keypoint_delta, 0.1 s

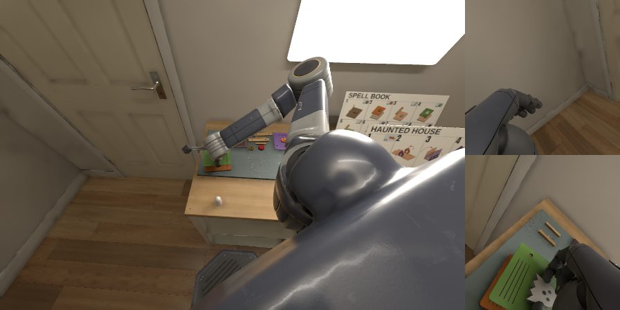R -67 565 426, 1 100 -1, -6 1 100, 16, tips 16 23 107, 18 63 108, 6 45 63, -10 43 55, -22 42 51. L -478 329 -125, -14 93 34, 91 25 -32, 96, tips 15 12 123, 21 -106 124, 4 -106 125, -13 -107 122, -28 -104 102. Base. Head -41 52. Camera 628, 0 79 62, 100 0 0

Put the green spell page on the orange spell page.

R499502500500499514501499484t500503498i502491495m500500501r500500500l500500500 L499500500501500500501500500 B500500500 E500500
